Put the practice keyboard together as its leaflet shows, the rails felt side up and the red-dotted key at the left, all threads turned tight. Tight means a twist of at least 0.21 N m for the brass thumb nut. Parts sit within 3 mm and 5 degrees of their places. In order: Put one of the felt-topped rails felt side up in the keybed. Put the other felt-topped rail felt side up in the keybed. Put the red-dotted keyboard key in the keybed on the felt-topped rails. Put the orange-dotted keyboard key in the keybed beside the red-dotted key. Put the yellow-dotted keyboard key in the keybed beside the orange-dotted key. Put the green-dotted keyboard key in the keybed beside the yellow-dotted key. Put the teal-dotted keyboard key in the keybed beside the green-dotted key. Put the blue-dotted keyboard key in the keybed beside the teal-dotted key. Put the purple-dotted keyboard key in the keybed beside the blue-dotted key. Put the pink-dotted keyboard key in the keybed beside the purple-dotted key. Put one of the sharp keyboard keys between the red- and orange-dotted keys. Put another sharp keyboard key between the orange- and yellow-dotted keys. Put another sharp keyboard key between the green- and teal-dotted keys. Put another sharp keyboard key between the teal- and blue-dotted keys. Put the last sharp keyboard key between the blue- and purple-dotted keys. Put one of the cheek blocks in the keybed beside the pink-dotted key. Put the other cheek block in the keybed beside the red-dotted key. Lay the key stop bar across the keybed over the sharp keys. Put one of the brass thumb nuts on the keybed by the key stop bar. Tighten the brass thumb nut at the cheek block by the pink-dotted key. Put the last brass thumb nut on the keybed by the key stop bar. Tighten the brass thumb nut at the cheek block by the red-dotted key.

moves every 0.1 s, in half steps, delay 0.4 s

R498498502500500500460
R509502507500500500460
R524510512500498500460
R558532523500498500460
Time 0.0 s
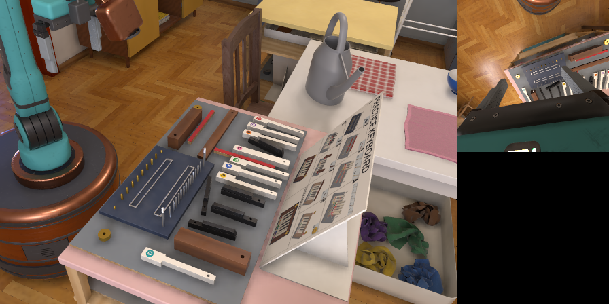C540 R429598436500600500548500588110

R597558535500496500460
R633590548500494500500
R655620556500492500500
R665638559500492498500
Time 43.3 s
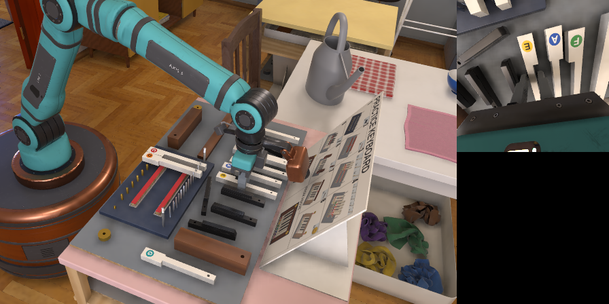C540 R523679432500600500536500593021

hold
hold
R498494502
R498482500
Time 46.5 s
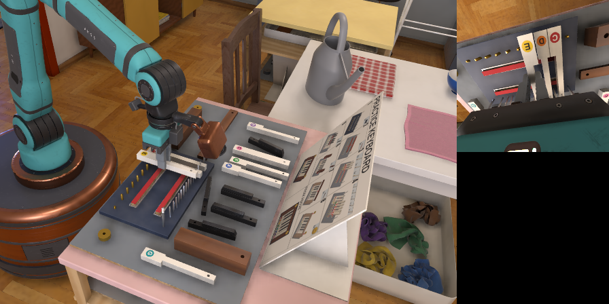C540 R472667435500600500536500593011

R500512502
R498510502
R498512502
R498510502
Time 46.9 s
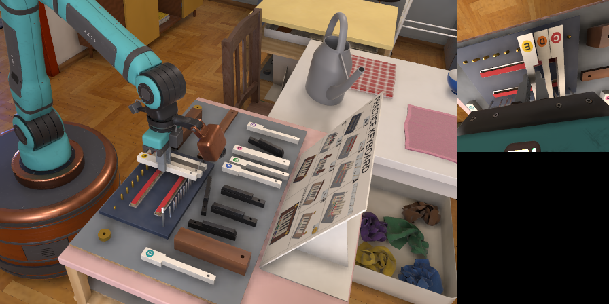C540 R472669435500600500536500593011

R498512502
R500508502
hold
hold
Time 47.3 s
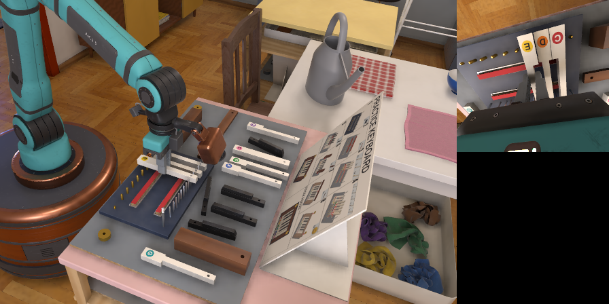C540 R472672435500600500536500593011

hold
R498498502500500500510
R498498502500500500509
hold
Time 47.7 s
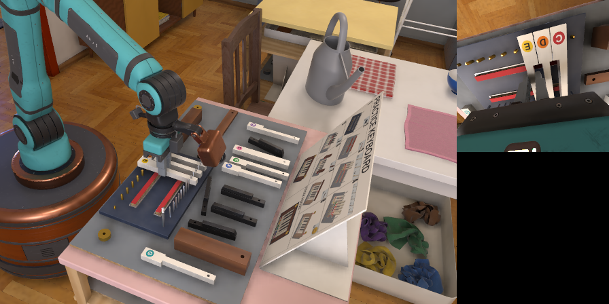C540 R472673435500600500536500593011

hold
hold
R500496500
R500494500
R498486500
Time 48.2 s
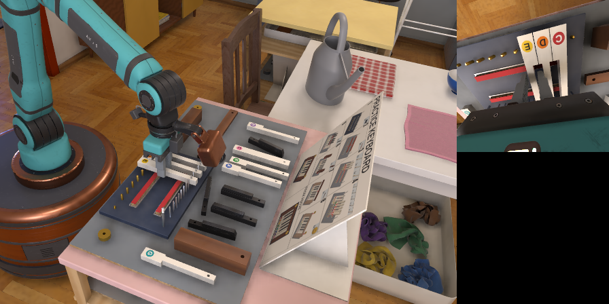C540 R472673435500600500536500593020

R500472502
R511440504
R526414510
R555412517
R585430525
R621456533
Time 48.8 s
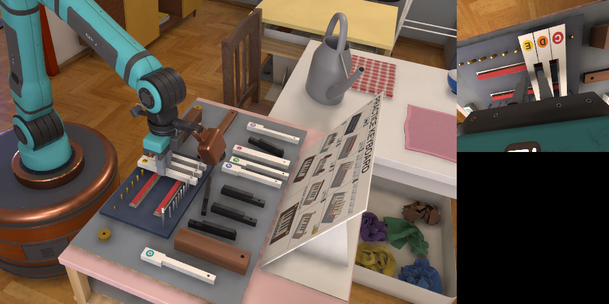C540 R473669435500600500536500593020

R646472541
R663486547
R668496548500500498500
R663508547
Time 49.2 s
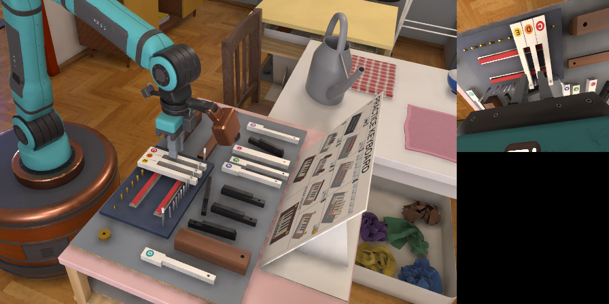C540 R485657438500600500536500593020

R651520545
R625544537
R595564527
R559566517
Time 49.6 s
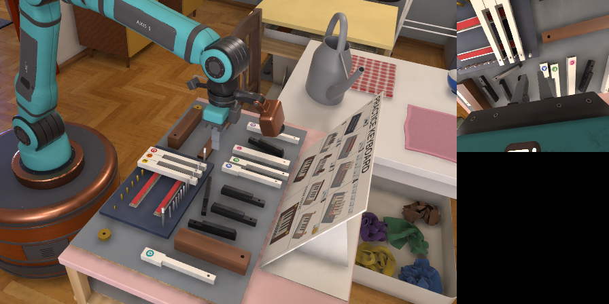C540 R516656446500600500536500593020

R530552509
R511532504
R502518502
hold
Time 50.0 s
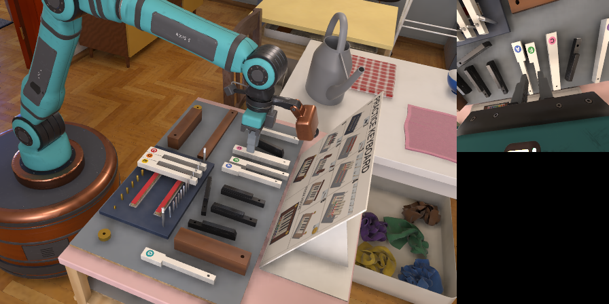C540 R531666450499600500536500593020

hold
hold
R498498500
hold
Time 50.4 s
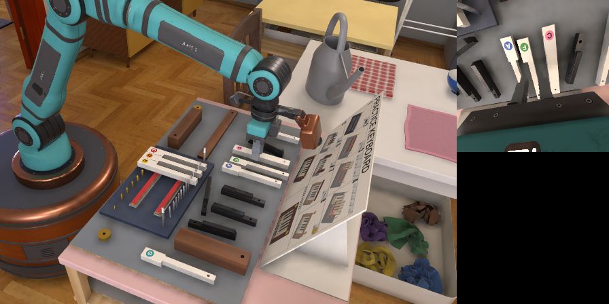C540 R532669451500600500536500593020

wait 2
R498508500
R498518500
R498532500
R498536500
R498532500
R498524502
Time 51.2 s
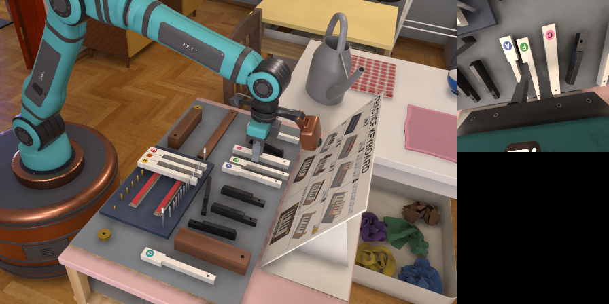C540 R532671451500600500536500593020

R498512502
hold
R498500500
hold
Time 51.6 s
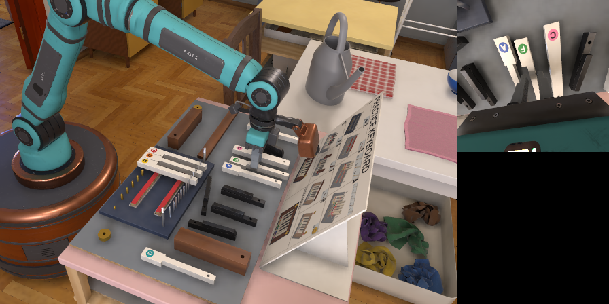C540 R532677451500600500536500593020

hold
hold
R498498500500500500480
hold
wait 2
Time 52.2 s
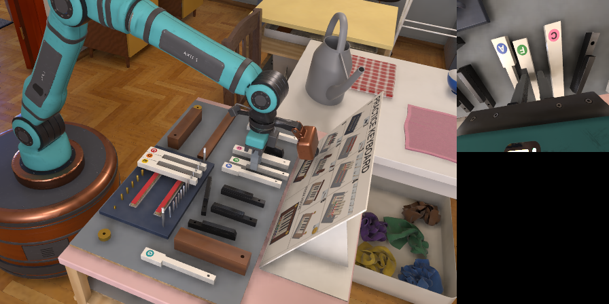C540 R532678451500600500536500593020

R498496500
R498482500
R498464500
R491430497
R477402496
R447384484
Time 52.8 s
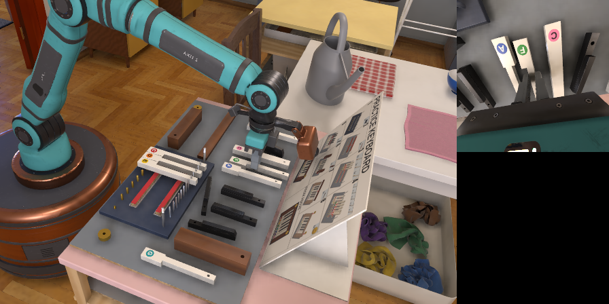C540 R532678451500600500536500593011

R413382475
R375408463
R349442455
R334472450
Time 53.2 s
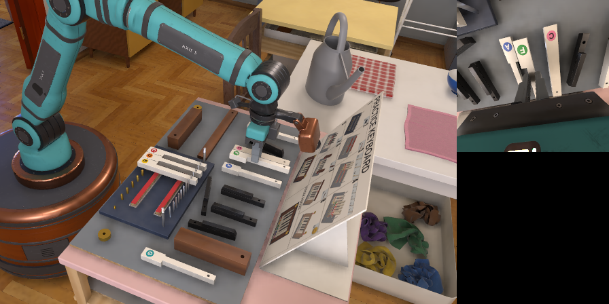C540 R529664450500600500536500593011

R328492449
R328506449
R334518452
R358538458
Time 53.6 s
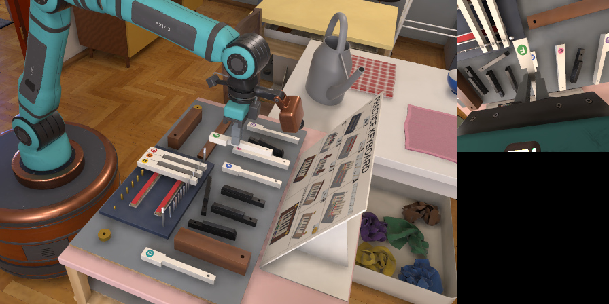C540 R507652443501600500536500593011

R385554468
R426556479
R458544489
R483526497
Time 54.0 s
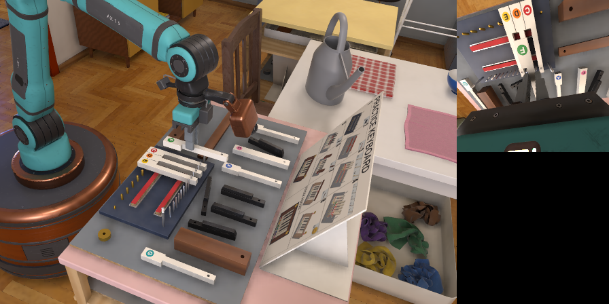C540 R483654436501600500536499593011

R494514499
hold
R498500502
hold
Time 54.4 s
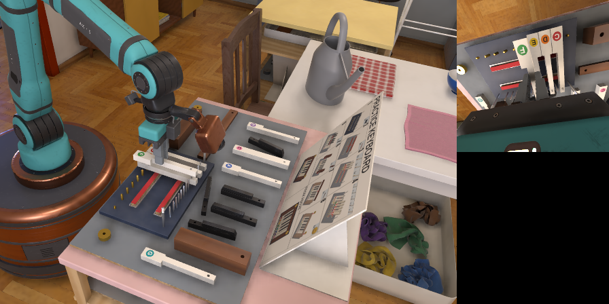C540 R470663432500600500536500593011

hold
hold
hold
R498500502
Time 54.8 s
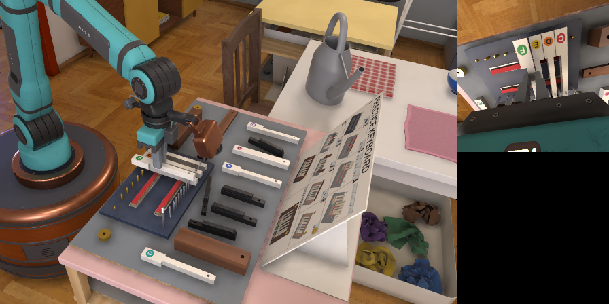C540 R470664432500600500536500593011

R498502500
R498504500
R500506500
R500508502
R500510502
R498512502
R498512500
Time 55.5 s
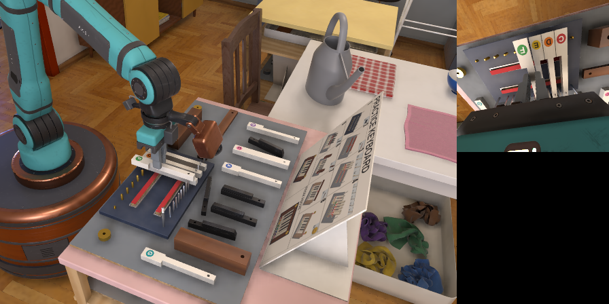C540 R470665432500600500536500593011

R498510502
R500510502
R500510502
R500510502
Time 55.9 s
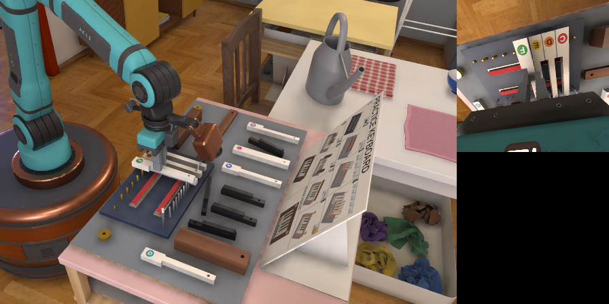C540 R470667432500600500536500593011

hold
hold
R498498502
hold
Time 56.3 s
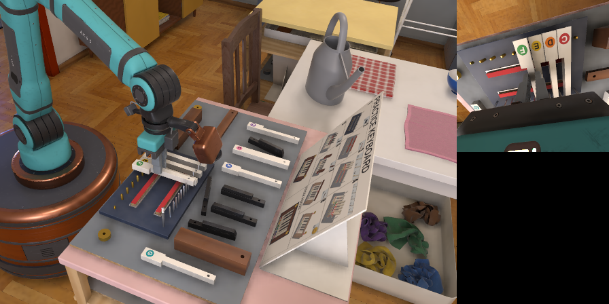C540 R470669432500600500536500593011

hold
R498498502500500500510
R498498502500500500509
hold
hold
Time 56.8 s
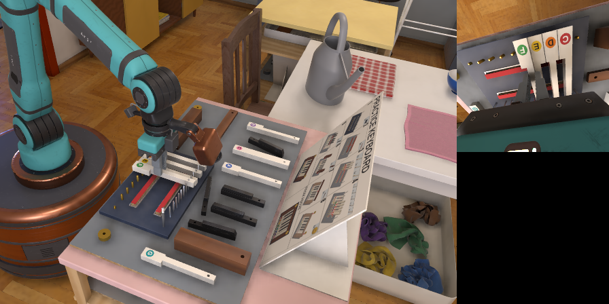C540 R470670432500600500536500593011

R498496500
hold
R500490498
R501482496
R508458474
R519424442
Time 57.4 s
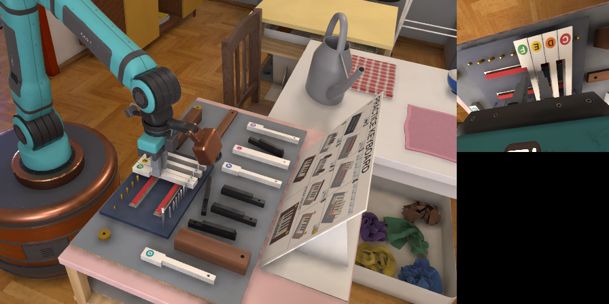C540 R470670432500600500536500593020

R531412402
R544428367
R548458344
R552482332
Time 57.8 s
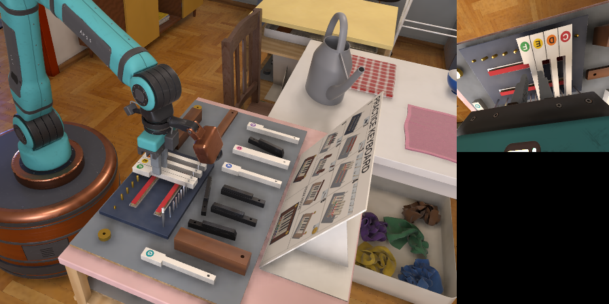C540 R472662426500600500536500593020

R553498327
R554512329
R551534340
R544562359
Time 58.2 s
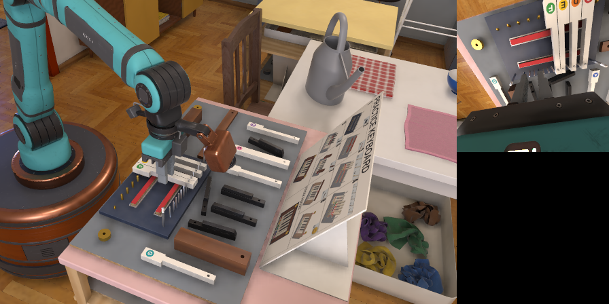C540 R479655405500600501536500593020

R532570394
R520564434
R509542470
R503524491
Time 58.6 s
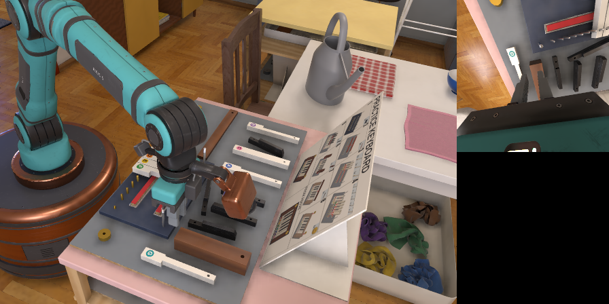C540 R487659377500600501536499593020

R500512498
hold
hold
R500498502
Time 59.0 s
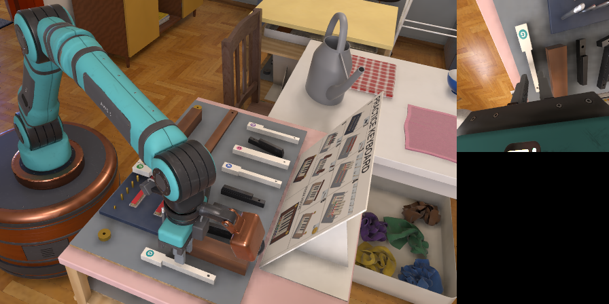C540 R490669369500600500536500593020

hold
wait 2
R499510504
R499524504
R499538504
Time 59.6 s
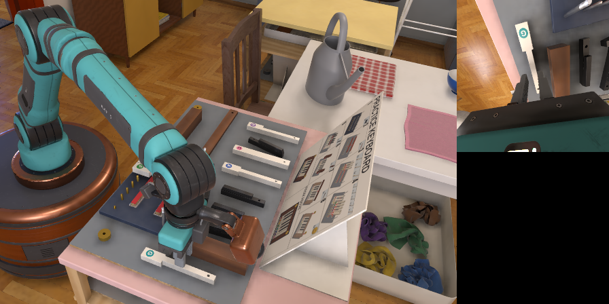C540 R490670368500600500536500593020

R500544502
R500540502
R500532502
hold
hold
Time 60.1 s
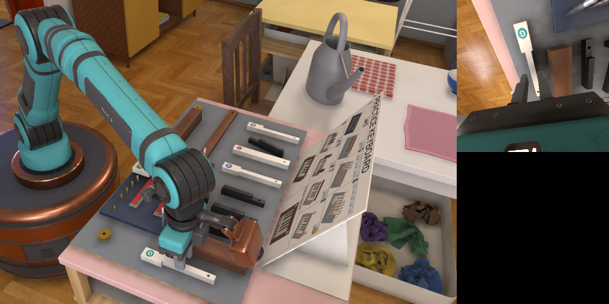C540 R490674369500600500536500593020

R498498502
hold
hold
R498498502500500500480
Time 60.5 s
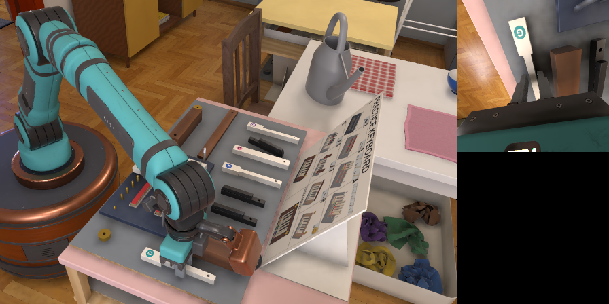C540 R490679369500600500536500593020

hold
hold
hold
R500490502
R501476504
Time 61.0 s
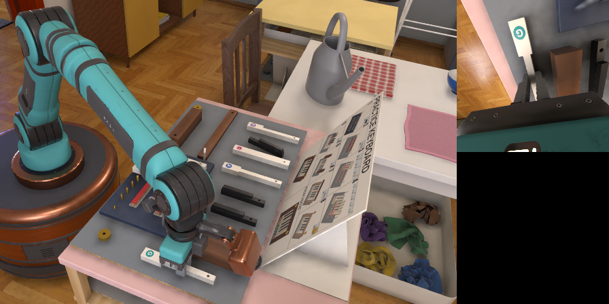C540 R490679369500600500536500593011

R497448517
R488414536
R477386571
R466370607
R458388640
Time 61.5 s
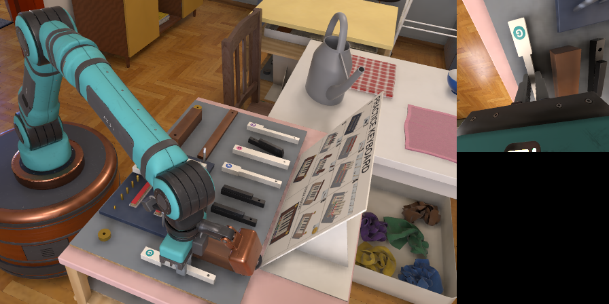C540 R490677369500600500536500593011

R451426662
R446470669
R446500669
R452524654
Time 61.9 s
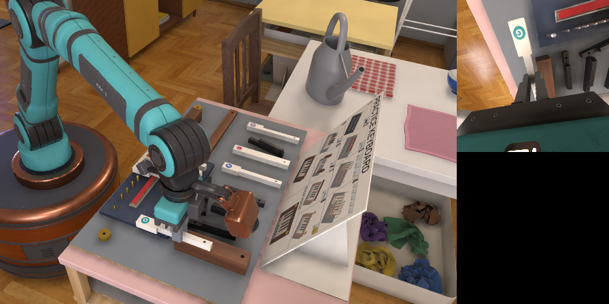C540 R485656387500600500536500593011

R458546632
R471556596
R481550558
R490534528
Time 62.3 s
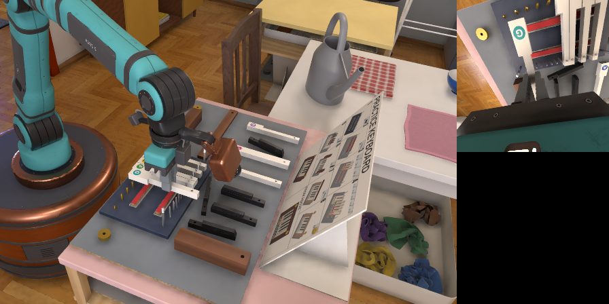C540 R477656411500600500536500593011

R496518511
R499508504
hold
hold
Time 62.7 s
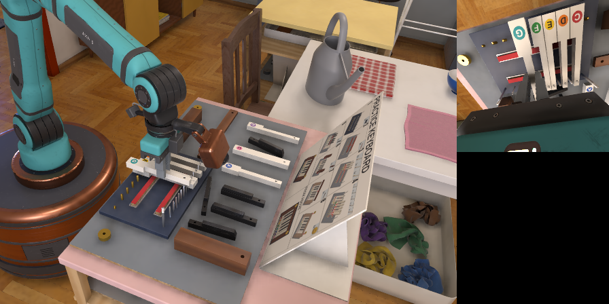C540 R473665423500600500536500593011

hold
hold
R498500500
R498502500
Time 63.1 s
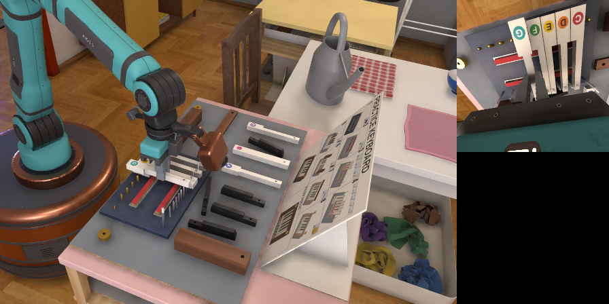C540 R473666424500600500536500593011

R498504500
R500506502
R500508502
R500510502
R498510500
R498510500
R498510502
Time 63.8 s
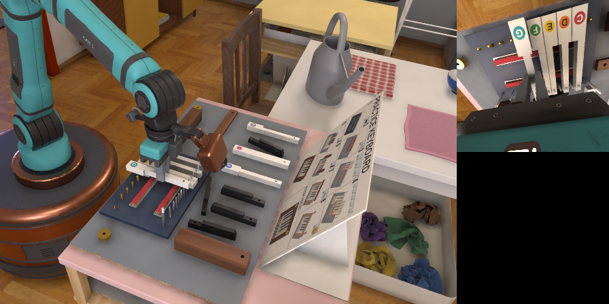C540 R473667423500600500536500593011

R500510502
R500512502
R498512502
R498512502
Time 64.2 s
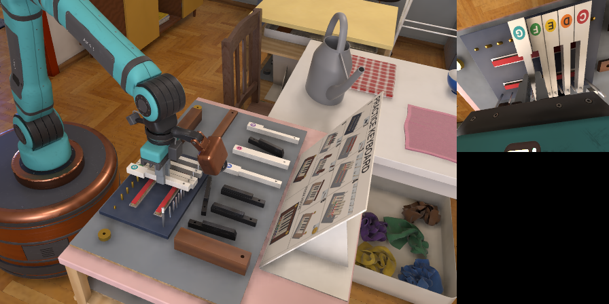C540 R473669423500600500536500593011

R498510502
hold
hold
hold
